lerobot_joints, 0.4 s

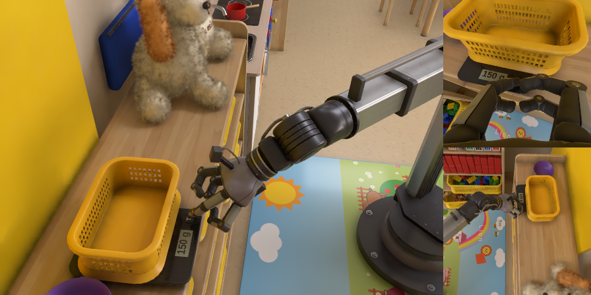R joints 1 145 126 -28 -47 128, 967 -102 786, 67 -36 -65, -47 -88 0, 0, tips 0 0 147, 18 11 108, -18 11 108, -18 -11 108. Torso joints 616. Camera 1237 354 1397, -45 -61 -65, -81 59 0
{"j1.pos": 1.1, "j2.pos": 145.3, "j3.pos": 126.5, "j4.pos": -27.9, "j5.pos": -47.1, "j6.pos": 128.2, "grip.pos": 0, "thumb_x.pos": 0.3, "thumb_y.pos": -0.3, "thumb_z.pos": 147.0, "index_x.pos": 18.4, "index_y.pos": 11.3, "index_z.pos": 108.3, "middle_x.pos": -18.4, "middle_y.pos": 11.1, "middle_z.pos": 108.4, "ring_x.pos": -18.4, "ring_y.pos": -10.9, "ring_z.pos": 108.4, "t1.pos": 615.8}

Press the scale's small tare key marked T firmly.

{"j1.pos": 1.5, "j2.pos": 150.6, "j3.pos": 131.9, "j4.pos": -26.0, "j5.pos": -48.6, "j6.pos": 126.5, "grip.pos": 0, "thumb_x.pos": 0.3, "thumb_y.pos": -0.2, "thumb_z.pos": 147.0, "index_x.pos": 18.4, "index_y.pos": 11.1, "index_z.pos": 108.1, "middle_x.pos": -18.4, "middle_y.pos": 11.6, "middle_z.pos": 108.5, "ring_x.pos": -18.4, "ring_y.pos": -10.9, "ring_z.pos": 108.8, "t1.pos": 615.8}
